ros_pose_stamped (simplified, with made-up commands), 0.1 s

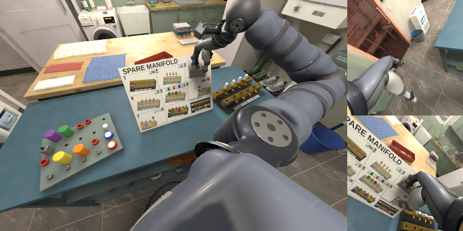R 343 -451 254, 0 0 -100, 93 -37 0, 39, tips 15 20 124, 24 74 125, 6 74 125, -10 40 66, -21 39 60. L 297 558 239, 0 0 -100, -88 -48 0, 96, tips 15 12 123, 21 -106 124, 4 -106 125, -12 -107 122, -28 -104 102. Base. Head -45 52. Camera 103 -53 521, 43 -43 -79, -71 -70 0
right_pose: {position: {x: 0.3426, y: -0.4511, z: 0.2536}, orientation: {x: 0.826, y: 0.563, z: -0.001, w: 0.001}}
right_gripper: {position: 0.0387}
right_thumb: {thumb_x: 0.0149, thumb_y: 0.0201, thumb_z: 0.1245}
right_index: {index_x: 0.0240, index_y: 0.0741, index_z: 0.1249}
right_middle: {middle_x: 0.0061, middle_y: 0.0736, middle_z: 0.1250}
right_ring: {ring_x: -0.0097, ring_y: 0.0399, ring_z: 0.0663}
right_little: {little_x: -0.0213, little_y: 0.0389, little_z: 0.0598}
left_pose: {position: {x: 0.2969, y: 0.5578, z: 0.2393}, orientation: {x: -0.861, y: 0.508, z: 0.000, w: 0.002}}
left_gripper: {position: 0.0960}
left_thumb: {thumb_x: 0.0151, thumb_y: 0.0120, thumb_z: 0.1231}
left_index: {index_x: 0.0211, index_y: -0.1057, index_z: 0.1242}
left_middle: {middle_x: 0.0040, middle_y: -0.1062, middle_z: 0.1253}
left_ring: {ring_x: -0.0125, ring_y: -0.1069, ring_z: 0.1215}
left_little: {little_x: -0.0281, little_y: -0.1044, little_z: 0.1022}
base: {forward: 0.0000, left: 0.0000, turn_left: 0.000}
head: {pan: -0.791, tilt: 0.916}

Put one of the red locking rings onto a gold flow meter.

right_pose: {position: {x: 0.3655, y: -0.4017, z: 0.2585}, orientation: {x: 0.785, y: 0.619, z: -0.001, w: 0.001}}
right_gripper: {position: 0.0385}
right_thumb: {thumb_x: 0.0143, thumb_y: 0.0198, thumb_z: 0.1245}
right_index: {index_x: 0.0239, index_y: 0.0742, index_z: 0.1249}
right_middle: {middle_x: 0.0061, middle_y: 0.0741, middle_z: 0.1250}
right_ring: {ring_x: -0.0104, ring_y: 0.0406, ring_z: 0.0656}
right_little: {little_x: -0.0211, little_y: 0.0389, little_z: 0.0598}
left_pose: {position: {x: 0.2967, y: 0.5579, z: 0.2394}, orientation: {x: -0.861, y: 0.508, z: 0.000, w: 0.002}}
